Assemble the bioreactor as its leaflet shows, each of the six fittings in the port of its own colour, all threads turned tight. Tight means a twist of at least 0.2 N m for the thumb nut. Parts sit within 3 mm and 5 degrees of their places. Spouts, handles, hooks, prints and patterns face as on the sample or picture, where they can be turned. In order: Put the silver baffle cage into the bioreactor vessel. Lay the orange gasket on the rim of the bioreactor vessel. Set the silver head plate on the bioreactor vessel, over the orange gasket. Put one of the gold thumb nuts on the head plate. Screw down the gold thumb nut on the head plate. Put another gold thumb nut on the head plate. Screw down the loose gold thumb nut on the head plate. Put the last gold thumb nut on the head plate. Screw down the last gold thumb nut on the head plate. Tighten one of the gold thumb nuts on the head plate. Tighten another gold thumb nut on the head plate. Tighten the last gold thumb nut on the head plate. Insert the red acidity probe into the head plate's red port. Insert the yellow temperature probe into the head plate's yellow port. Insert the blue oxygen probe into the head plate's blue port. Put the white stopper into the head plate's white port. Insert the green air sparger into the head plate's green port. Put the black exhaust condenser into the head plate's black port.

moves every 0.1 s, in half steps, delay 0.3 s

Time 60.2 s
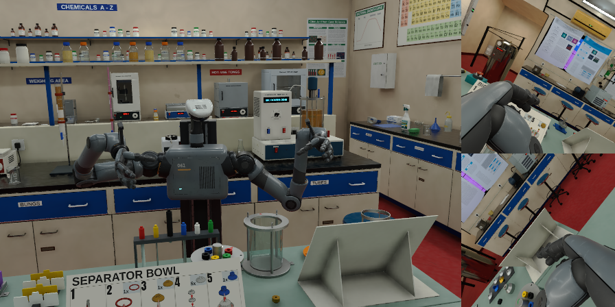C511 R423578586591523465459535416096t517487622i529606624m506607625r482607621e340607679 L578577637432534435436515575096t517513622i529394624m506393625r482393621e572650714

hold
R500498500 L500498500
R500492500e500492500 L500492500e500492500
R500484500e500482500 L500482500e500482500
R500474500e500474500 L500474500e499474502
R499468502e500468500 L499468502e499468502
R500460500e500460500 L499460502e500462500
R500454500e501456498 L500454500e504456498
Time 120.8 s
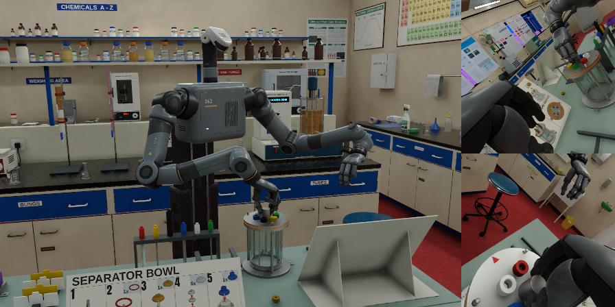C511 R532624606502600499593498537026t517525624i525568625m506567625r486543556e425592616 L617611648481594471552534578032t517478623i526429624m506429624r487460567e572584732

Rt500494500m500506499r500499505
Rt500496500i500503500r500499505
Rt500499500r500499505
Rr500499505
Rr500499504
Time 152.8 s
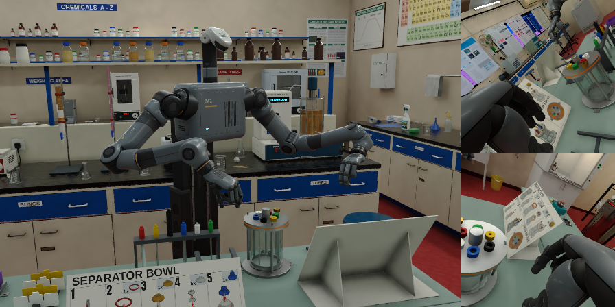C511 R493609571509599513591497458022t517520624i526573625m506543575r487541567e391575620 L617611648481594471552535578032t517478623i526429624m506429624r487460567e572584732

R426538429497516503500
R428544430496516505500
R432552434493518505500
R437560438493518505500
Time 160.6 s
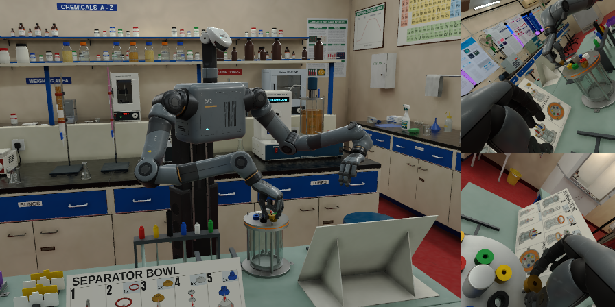C511 R535623586500600498597499475009t517528623i525564625m506545564r486543557e425589610 L617611648481594471552534578032t517478623i526429624m506429624r487460567e572584732

R498512499503500500500
R501512498
R501510498500500500500
R502510501
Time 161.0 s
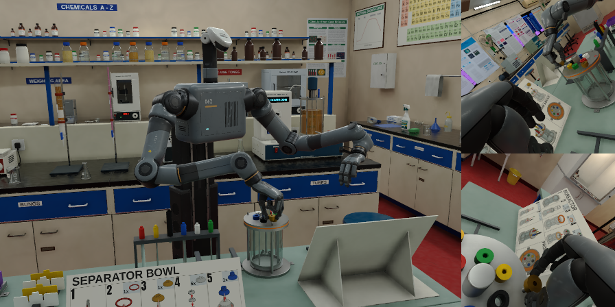C511 R535625586500600499597500475009t517528623i525564625m506545564r486543557e425589611 L617611648481594471552534578032t517478623i526429624m506429624r487460567e572584732

R499510502
R499508502
hold
hold
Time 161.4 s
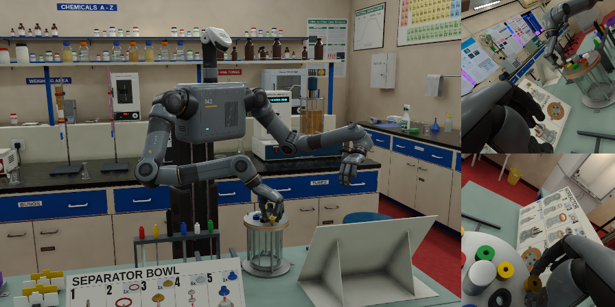C511 R535627586500600499597500475009t517528623i525564625m506545564r486543557e425590611 L617611648481594471552534578032t517478623i526429624m506429624r487460567e572584732

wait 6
Rt501506499i500494498
R500500500t500499500i500499500
Ri500501500
Rt500498500i500501500
Rt500498500i500502500
Rt500497500i500503500
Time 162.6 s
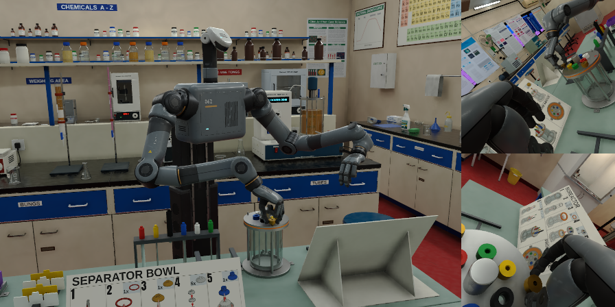C511 R535628586500600499597500475012t517526623i525566625m506545564r486543557e425590611 L617611648481594471552534578032t517478623i526429624m506429624r487460567e572584732

Ri500503500
Rt500498500i500503500m500499504r500499503
Rm500499507r500499505
Rt500499500m500499507r500499505
R497500500t500498500i500501500m500500506r500499506
R482500500m500500504r500499505
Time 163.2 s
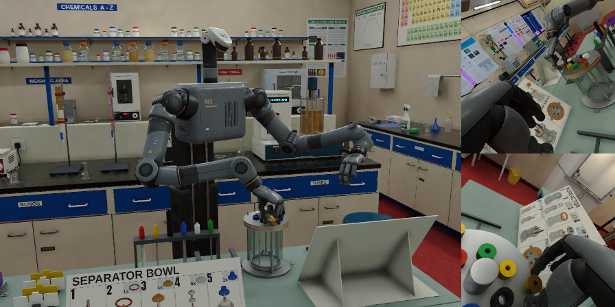C511 R535628586500600499597500475016t516524623i526569625m506544566r487542558e425590611 L617611648481594471552534578032t517478623i526429624m506429624r487460567e572584732

R467500499
R471500482m500500502
R490502466i499494499r500500501
R528502469i499490499
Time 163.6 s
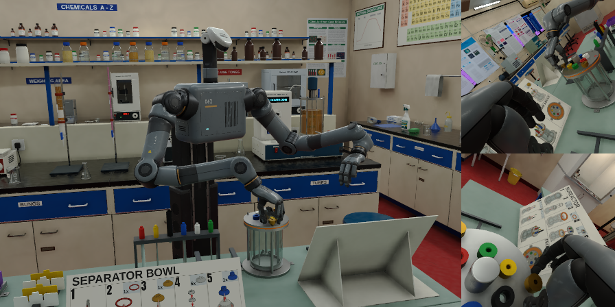C511 R533628586500600499597500475019t516522623i526573625m506543574r487540565e422589612 L617611648481594471552534578032t517478623i526429624m506429624r487460567e572584732

R563500490i499492499
R556498533i500499500
R521500569
R469498566t504502500i500502500
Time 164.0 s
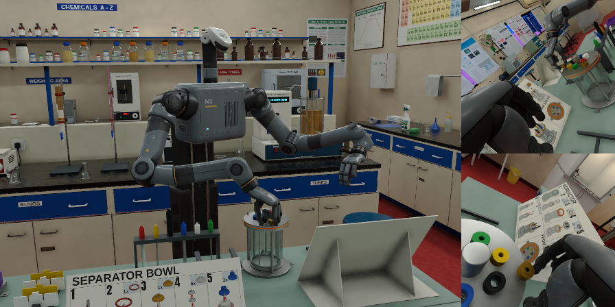C511 R535628581500600499597500475018t516522623i526570625m506543575r487540566e428589609 L617610648481594471552534578032t517478623i526429624m506429624r487460567e572584732

R436496533t510509500
R446498471t504505500i500501500 L499498504
R481502435
R529504430
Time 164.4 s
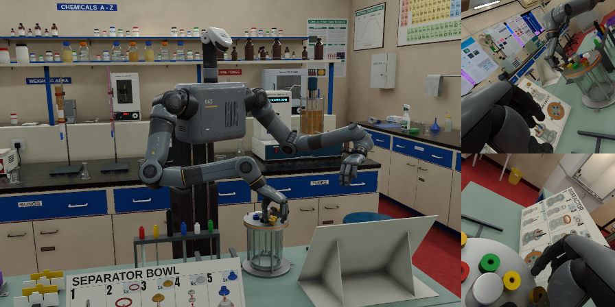C511 R536628591500600499597500475019t515521623i526570625m506543575r487540567e423590613 L617611647481594471552534578032t517478623i526429624m506429624r487460567e572584732

R561506467t499499500i499491499
R552500528 L498500493
R517496571i500499500
R468496570 L498498509
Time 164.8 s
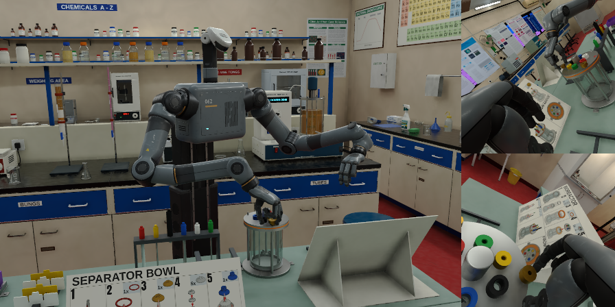C511 R536628581500600499597500475018t518523623i526572625m506543575r487540567e428589609 L617611648481594471552534578032t517478623i526429624m506429624r487460567e572584732

R438496537t509507500i500501500
R448498472t504504500
R482502434t503501500 L501500498
R530502432t501500501
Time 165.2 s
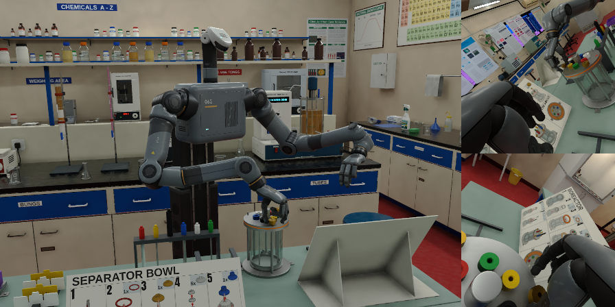C511 R535628591500600499597500475020t515520623i526570625m506543575r487540567e422590613 L617611647481594471552534578032t517478623i526429624m506429624r487460567e572584732

R561504467t499500500i499491499 L499502492
R552500528
R515498570i500499500 L500498503
R468496567
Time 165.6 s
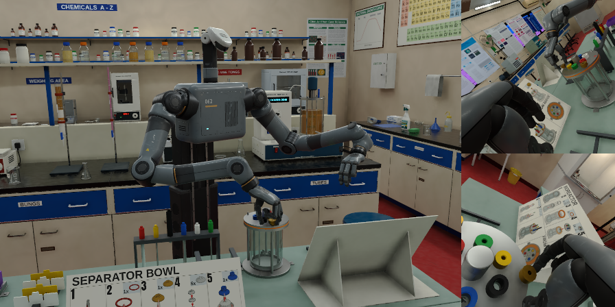C511 R536628581500600499597500475019t518522624i526572625m506543575r487540567e428588609 L617611648481594471552534578032t517478623i526429624m506429624r487460567e572584732

R440496536t509507500
R448500472t504504500 L501500506
R482502434
R529502430 L501502493
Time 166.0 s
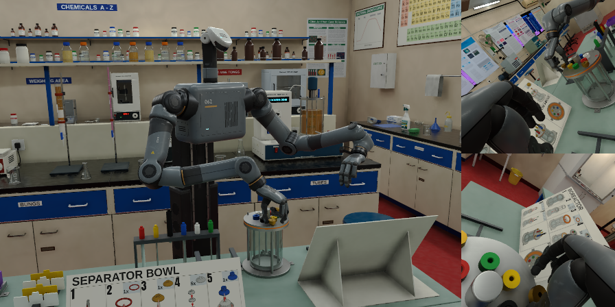C511 R535628591500600499597500475019t515521623i526570625m506543575r487540567e422590613 L617611647481594471552534578032t517478623i526429624m506429624r487460567e572584732

R561504467t499499500i499491499
R552498528
R517496568i500499500
R468496567i500501500
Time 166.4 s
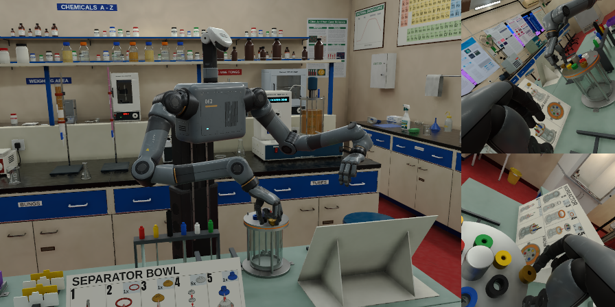C511 R536628581500600499597500475018t518523623i526571625m506543575r487540567e428588608 L617611648481594471552534578032t517478623i526429624m506429624r487460567e572584732

R440496536t509507500
R448500472 L501498506
R482502434t503502500
R530502432t500501501i500497500
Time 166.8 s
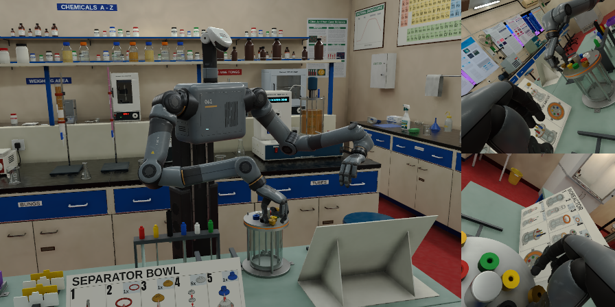C511 R535628591500600499597500475020t515520623i526570625m506543575r487540567e422590613 L617611647481594471552534578032t517478623i526429624m506429624r487460567e572584732

R561504467t499500500i499490499 L499502492
R551500529i500497500
R515498570
R470496568i500501500
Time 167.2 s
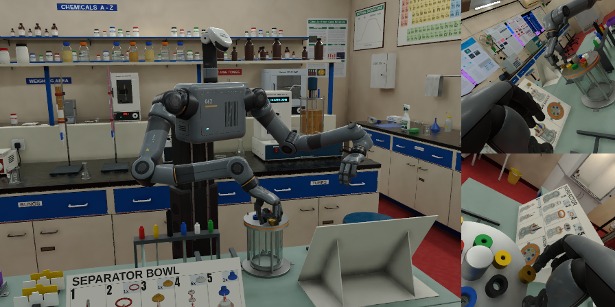C511 R536628581500600499597500475018t518523624i526572625m506543575r487540567e428588608 L617611648481594471552534578032t517478623i526429624m506429624r487460567e572584732

R440496536t509507501
R448500472t504504500 L502500504
R483502432
R529502430t500499500 L501500493
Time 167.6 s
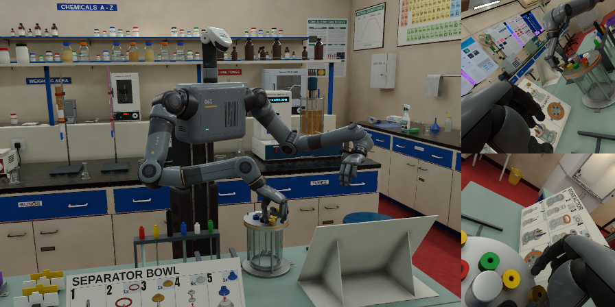C511 R535628591500600499597500475019t515521623i526570625m506543575r487540567e422590613 L617611648481594471552534578032t517478623i526429624m506429624r487460567e572584732

R560504461t499499500i499491499
R550498489i500497500 L498500496
R519496502i500499500
R502496507
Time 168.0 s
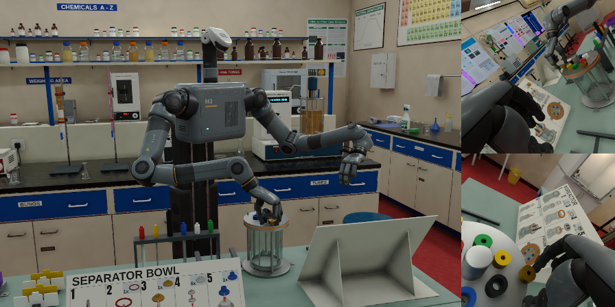C511 R536628581500600499597500475019t518522624i526572625m506543575r487540567e428588608 L617611648481594471552534578032t517478623i526429624m506429624r487460567e572584732

Ri500501500 L497498503
R499500504
R502502535
R498502568
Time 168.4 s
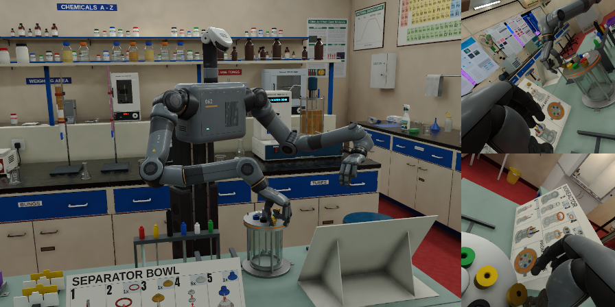C511 R540628581500600499597500475018t516522624i526570625m506543575r487540567e430588608 L617611648481594471552535578032t517478623i526429624m506429624r487460567e572584732

R467500566t505500500
R440496536t510506500
R449498474t504504500 L501500506
R482502434
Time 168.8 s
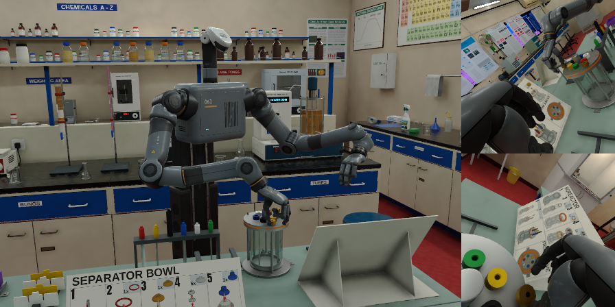C511 R539628588500600499597500475024t511516624i526571625m506543575r487540567e426590612 L617611647481594471552534578032t517478623i526429624m506429624r487460567e572584732

R529502430t499500500
R561504467i499491499
R554500529 L499500494
R518496569i500499500
